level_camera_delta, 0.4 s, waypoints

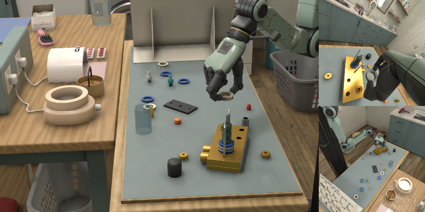R 164 646 1361, 0 100 0, -76 0 -65, 23, tips 22 27 129, 23 84 130, 8 54 76, -13 52 67. Base. Camera 808, -1 44 90, 100 3 0

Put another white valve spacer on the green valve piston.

R495478417500530499485t500506499i501494499m500499501r500500500 B500500500
